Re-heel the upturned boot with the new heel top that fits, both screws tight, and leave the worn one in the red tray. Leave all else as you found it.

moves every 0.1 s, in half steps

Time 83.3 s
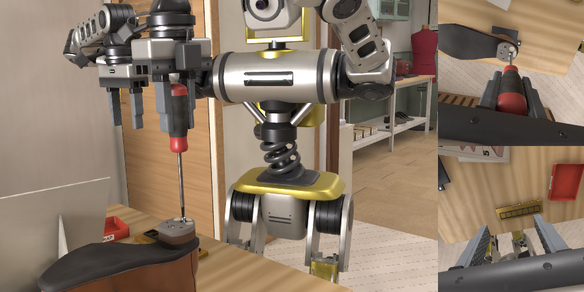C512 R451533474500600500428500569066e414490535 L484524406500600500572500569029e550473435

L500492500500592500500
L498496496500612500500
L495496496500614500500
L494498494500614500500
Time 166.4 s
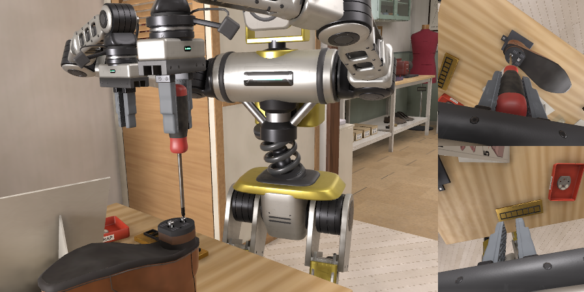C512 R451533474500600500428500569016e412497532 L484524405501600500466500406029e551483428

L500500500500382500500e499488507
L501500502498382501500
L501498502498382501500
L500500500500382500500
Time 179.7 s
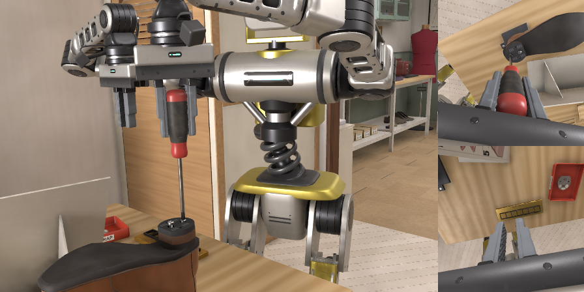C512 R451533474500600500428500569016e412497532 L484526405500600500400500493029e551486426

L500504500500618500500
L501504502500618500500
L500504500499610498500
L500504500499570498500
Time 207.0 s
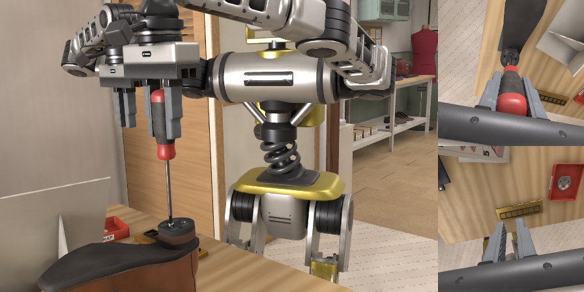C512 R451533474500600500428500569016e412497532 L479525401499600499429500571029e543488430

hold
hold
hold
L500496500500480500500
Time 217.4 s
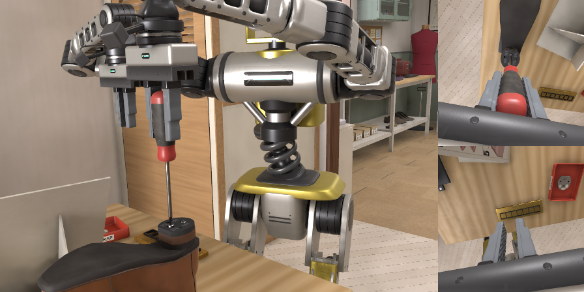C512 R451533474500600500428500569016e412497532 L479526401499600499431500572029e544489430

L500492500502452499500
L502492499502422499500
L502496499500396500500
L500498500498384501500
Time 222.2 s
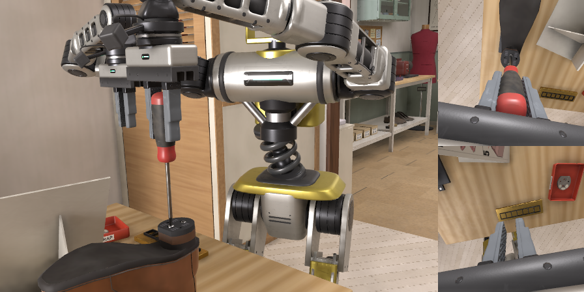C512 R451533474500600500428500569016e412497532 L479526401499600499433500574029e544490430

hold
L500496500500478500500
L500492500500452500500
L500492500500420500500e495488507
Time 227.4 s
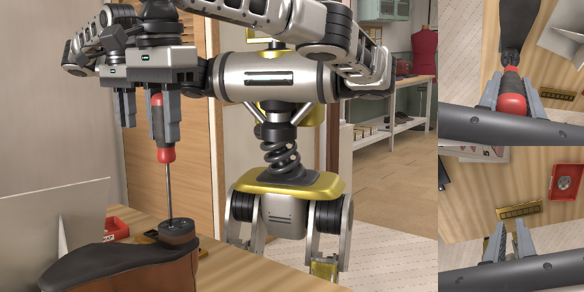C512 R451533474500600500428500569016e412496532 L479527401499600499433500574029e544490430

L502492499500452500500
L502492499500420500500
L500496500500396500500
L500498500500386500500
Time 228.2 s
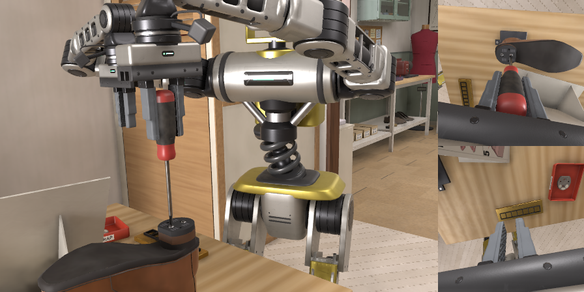C512 R451533474500600500428500569016e412496532 L480526401501600499419500441029e543488431

L500498500500382500500e499490507
L500500500500382500500
L500500500498382501500
L503500501500382500500
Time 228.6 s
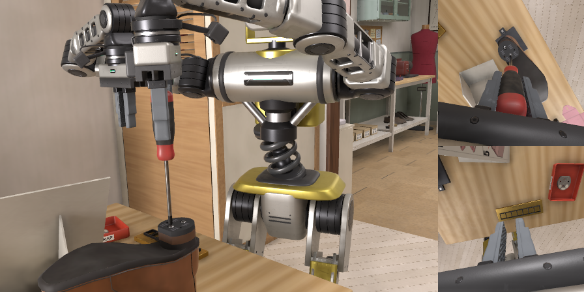C512 R451533474500600500428500569016e412496532 L480526401501600500495500400029e542487432

L503498501500384500500
L500498500500384500500
L498500501500382500500
L498500501500382500500
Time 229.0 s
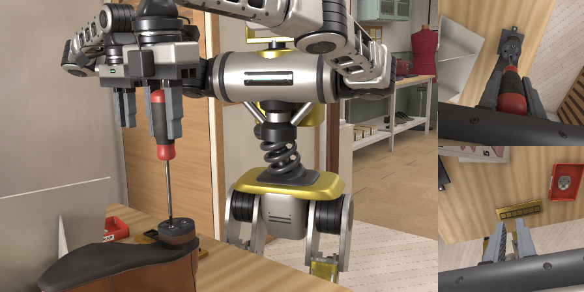C512 R451533474500600500428500569016e412496532 L480526401501600501582500442029e542487432

L500500500500382500500
L500498500500382500500
L498500501500382500500
L498500501500384500500
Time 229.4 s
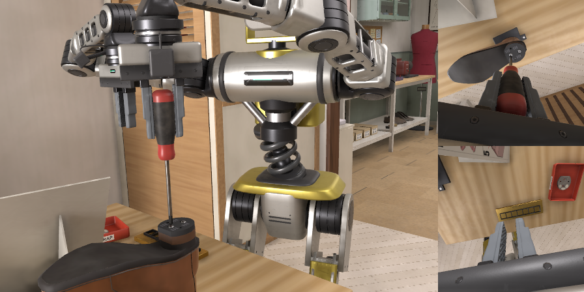C512 R451533474500600500428500569016e412496532 L479526401499600501596500528029e543486432

L500500500500388500500
L500506500500410500500
L500512500500446500500
L500508500500514500500
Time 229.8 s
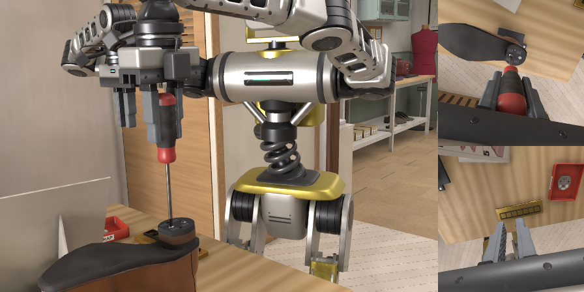C512 R451533474500600500428500569016e412496532 L479527401499600500569500572029e544485431

L502504499500574500500
L502504499500600500500
L502504499499606498500
L500504500499606498500
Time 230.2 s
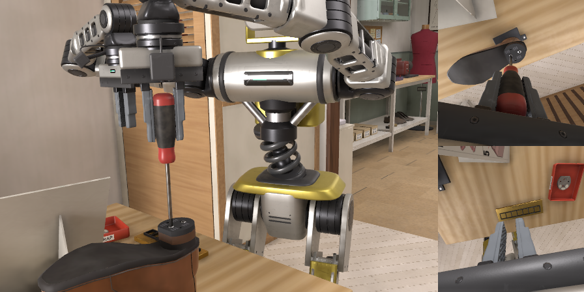C512 R451533474500600500428500569016e412496532 L480527401499600501600501506029e544486431

L502504499499606498500
L502504499500606500500
L502504499500606500500
L501504497499606498500
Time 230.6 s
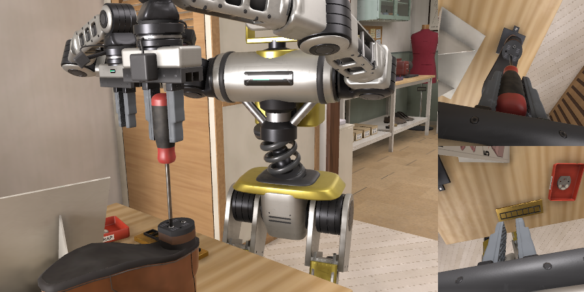C512 R451533474500600500428500569016e412497532 L480527401500600501574500433029e544487430

L501504497499606498500
L501504497499606498500
L501504497500606500500
L499504498500606500500
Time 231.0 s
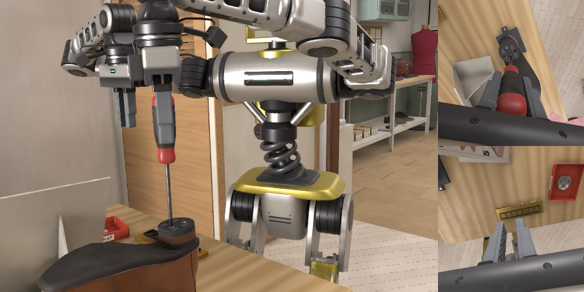C512 R451533474500600500428500569016e412496532 L480527401500600500504500400029e543488430

L499504498499606498500
L499504498499606498500
L499504498500606500500
L499504498500606500500
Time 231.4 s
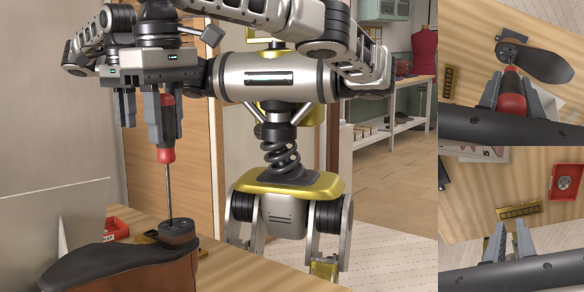C512 R451533474500600500428500569016e412497532 L480527401501600499439500421029e543489430

L500506500500598500500
L500506500500562500500
hold
hold
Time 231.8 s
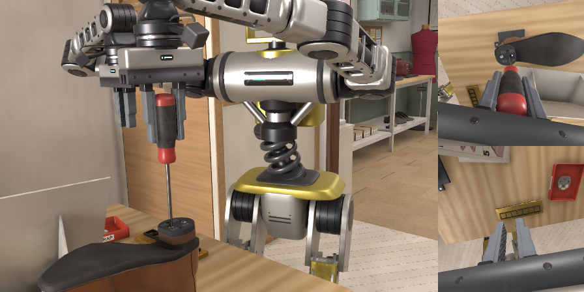C512 R451533474500600500428500569016e412496532 L480527401500600499410499456029e544489430

hold
L499506498501526497500
L499506498499550498500
L500506500499558498500
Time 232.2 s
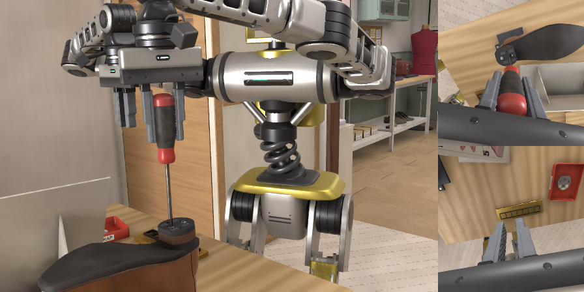C512 R451533474500600500428500569016e412497532 L480527401500600499403500477029e543489430

L500506500500554500500
L500506500500536500500
hold
hold
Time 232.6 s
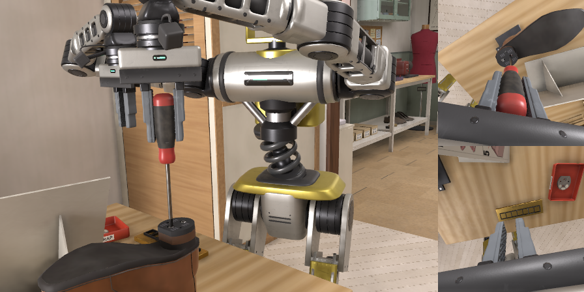C512 R451533474500600500428500569016e412496532 L480527401499600499400499495029e544489429

L500502500499496498500
L500500500499486498500
L500494500502488499500
L502486499
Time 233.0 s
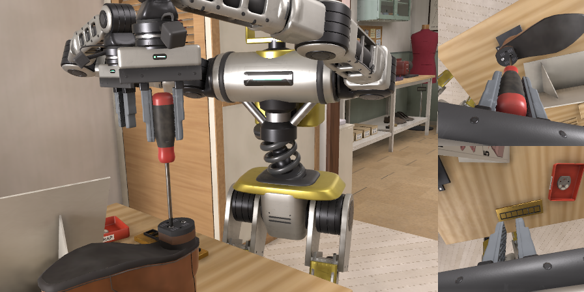C512 R451533474500600500428500569016e412497532 L480526401500600500401500488029e543489430

L500470500
L501458502501502502500
L507456512509518509500
R504498495498496501512 L513464520520534519500
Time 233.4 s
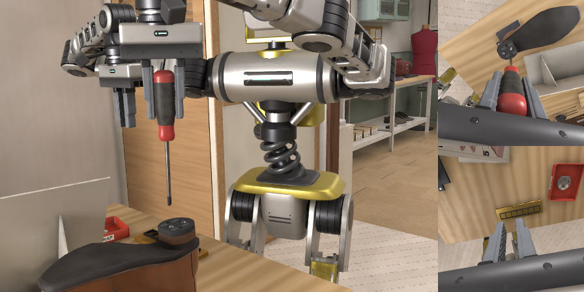C512 R451533474500600500428500569016e412496532 L480518403496600505400496497029e543486432

R523488480492478507500 L527482528521538522500e574498452
R545476466484460513500 L536502537519536522500
R558468457478448514513 L545512544518536524500
R566466450475442513500e517466452 L548514549518540529500
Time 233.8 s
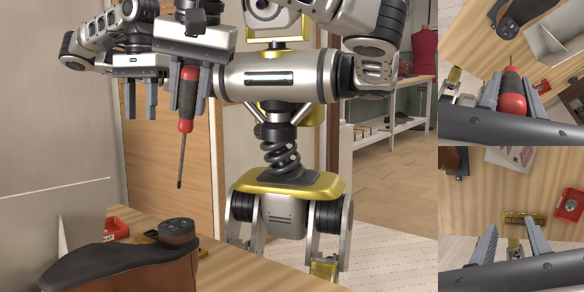C512 R459529467494599488412500548041e414492524 L487518410483597519404479520029e561488421

R571464447472440511512e519468455 L550514553518542533500
R576460447470438507500e515478460 L551512552519542535500
R576460447468438504507e515484465 L551512552518540536500
R578462446468438499500 L550512553514538538500
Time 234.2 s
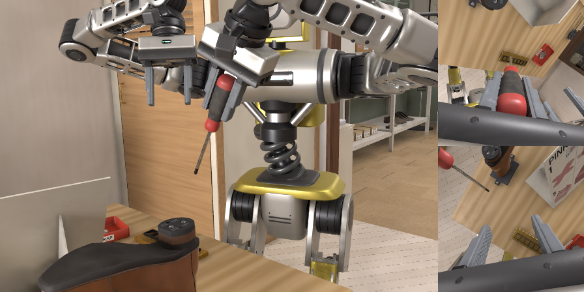C512 R478519454501592461400500496060e418486515 L500521422465585541427449545029e582500414

R579462448468438495500 L550512553512536539500
R581460448470438491500 L550512550511534542500
R583460452471436489500 L539508538508526535500
R584458454471438484500e506524465 L520504519504514516500
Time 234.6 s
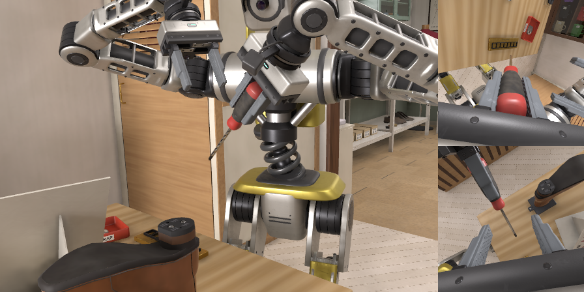C512 R496510443530581449413501450060e420489507 L509522432455571554455430555029e598513414

R568478458478452485500e509522466 L503502505502504504500
R544514464489478492500
R530542467
R524546469500500500500
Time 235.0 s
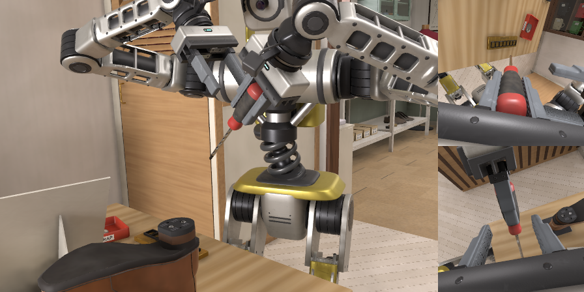C512 R506514436542575449422500437060e423493499 L509523432455571554455429555029e598514414

R522546470
R524546469
R521538475
R511522487
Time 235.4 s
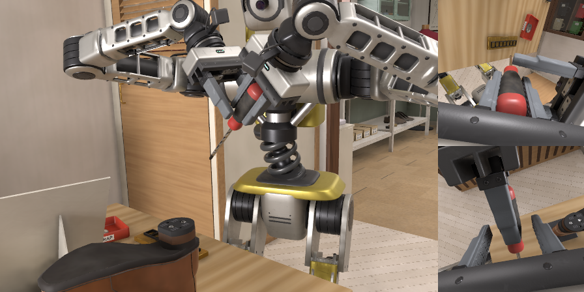C512 R511523430542575449422501437060e426496492 L509523432455571554455429555029e598514414

R504508495500500500460
R500502500500500500460
R500500500500500500460
R500500500500500500490
R500500500500500500490
R500500500500500500490
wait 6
L499500503
hold
hold
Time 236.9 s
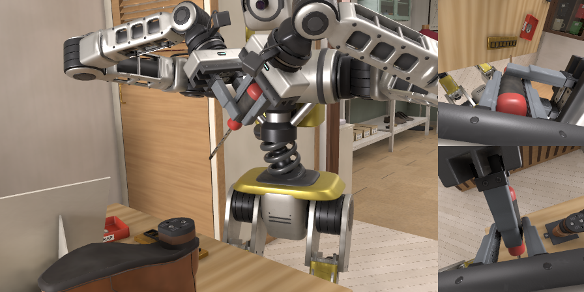C512 R511523430542575449423501437032e426497492 L509523432455571554455429555029e598514414

R499498498
hold
L500500500500500500521
R499500498
hold
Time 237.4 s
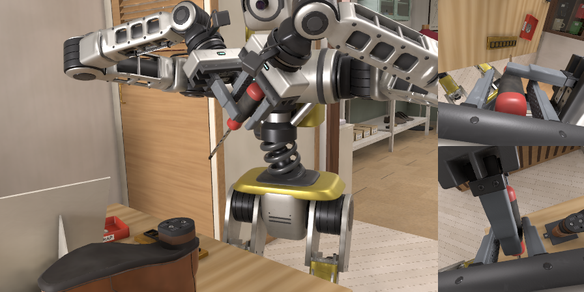C512 R511523429542575449423501437032e426497492 L509523432455571554455429555050e598514414

L500500500
L503494496
L521466475
L541436450e513468502
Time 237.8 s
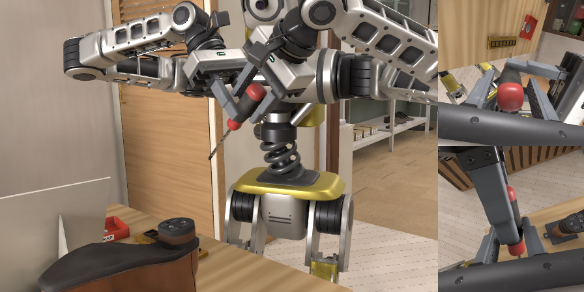C512 R511523429542575449423501437032e426497492 L512518428455571554455429554050e599512414

L549424439e508458502
R496508502501504502500 L546428443e505460504
R480544509510524506500 L527456467
R463580516520544512500e506494494 L509484491
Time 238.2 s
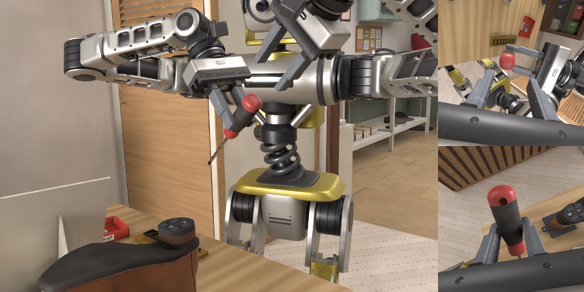C512 R508530430533579449415501447032e426497492 L520505419455571554455429555050e600505415

R454600521526554513500e509492488
R455604522527556512500
R456602524530556509500
R457600526531554506500
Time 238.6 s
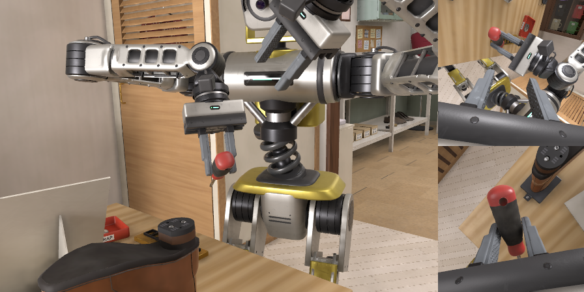C512 R499550435509590457402501482032e429498488 L520505419455571554455429555050e600504415

R457600526529554502500
R460600527530556500500
R463600527529556495500
R463600527528554494500
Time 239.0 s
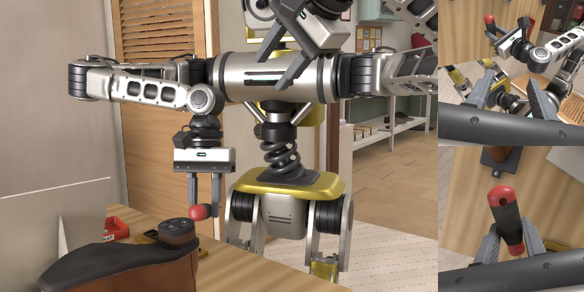C512 R489575441495598480404500529032e430508485 L520505419455571554455429555050e600504415

R464598526526554490500
R471596525525550487500
R477594520519540489500
R484592513511528492500
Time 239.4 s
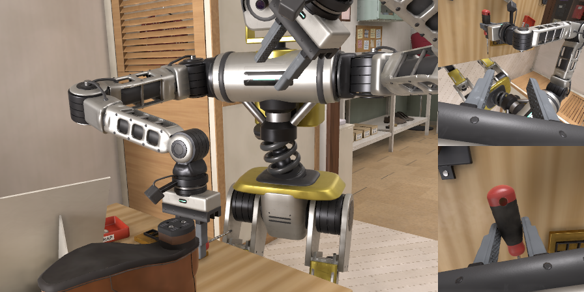C512 R483597446499600499420500560032e428521488 L520505419455571554455429555050e600504415

R492588507504514495500
R496582502e511536496
R500556500
R500528500
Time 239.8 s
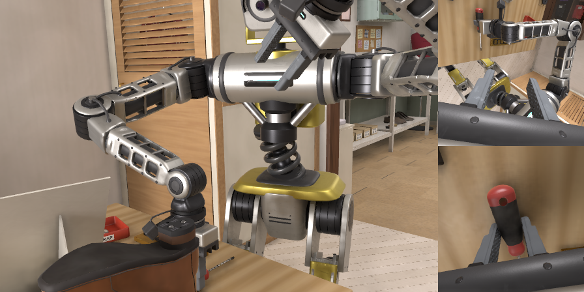C512 R482612446500600500422500563032e430529488 L520505419455571554455429555050e600505415

hold
hold
hold
R502500499500500500523
hold
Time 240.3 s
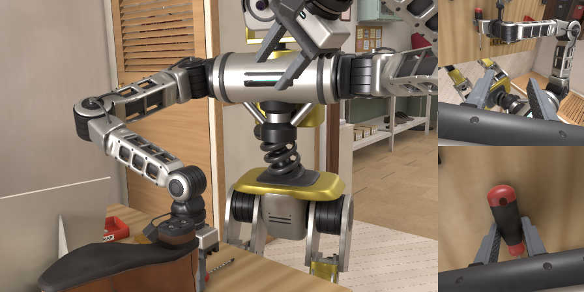C512 R483612446500600500422500563041e430530488 L520505419455571554455429555050e600505415

R500500500
hold
R500492500
R500454500
